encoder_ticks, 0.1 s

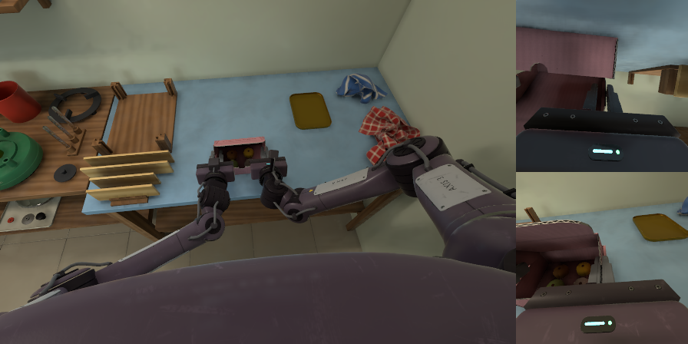R joints 57 23 -126 82 53 -60 78, 571 -80 72, 94 0 -35, 0 -100 -1, 1. L joints 16 22 -68 83 49 -29 33, 570 82 75, 94 0 -34, 0 100 -1, 16. Torso joints 825. Base. Camera 122 -7 719, 49 -5 -87, -11 -99 0
2695,2309,616,2978,2654,1369,2931,1,2231,2302,1277,2994,2610,1723,2427,16,825,0,0,2048

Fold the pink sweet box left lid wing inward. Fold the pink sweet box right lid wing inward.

2696,2308,614,2977,2657,1370,2931,0,2211,2330,1268,3054,2629,1710,2396,16,825,0,0,2048
